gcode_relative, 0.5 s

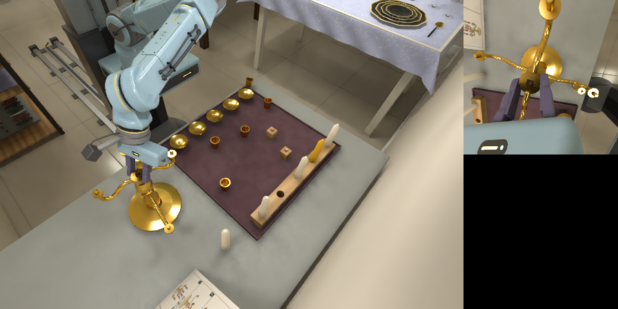R 572 -326 180, 14 -42 -90, -95 -32 0, 32. Camera 941 -390 684, -39 42 -82, 72 70 2

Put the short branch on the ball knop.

G91 G1 X-0.2 Y-0.6 Z-14.9 A0.0 B0.0 C0.0 S0.0
